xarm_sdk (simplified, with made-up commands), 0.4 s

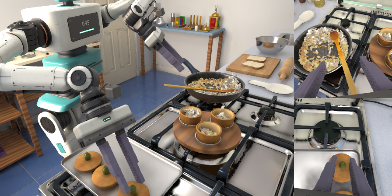R 629 -499 102, 57 -26 -78, -40 -91 1, 30. L 584 7 209, 68 19 -71, 27 -96 0, 80. Base. Camera 811 -785 493, -38 80 -47, 91 42 -3
right.set_servo_cartesian([629.2, -498.6, 101.5, 179.5, -38.4, -23.6])
right.set_gripper_position(197)
left.set_servo_cartesian([584.5, 6.7, 209.4, 180.0, -44.8, 15.9])
left.set_gripper_position(528)
base.move(0.0, 0.0, 0.0)

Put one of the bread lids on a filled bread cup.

right.set_servo_cartesian([629.4, -498.9, 86.8, 180.0, -38.2, -23.9])
right.set_gripper_position(150)
left.set_servo_cartesian([584.6, 6.8, 209.4, 180.0, -44.8, 15.9])
base.move(0.0, 0.1, 0.0)
